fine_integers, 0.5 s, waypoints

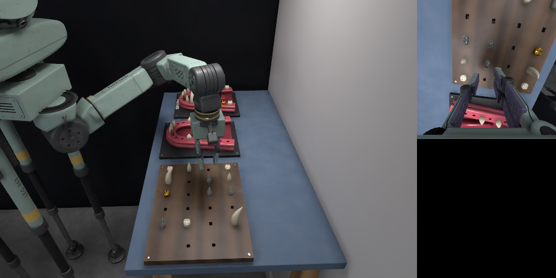R 678 -35 72, 0 0 -100, -95 -31 0, 30. Camera 770 -622 584, -12 80 -59, 99 14 -1
67843,-3468,7214,-25370,18451,-12,3007

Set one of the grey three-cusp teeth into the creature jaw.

68189,-5066,4990,-24052,20165,-12,3007
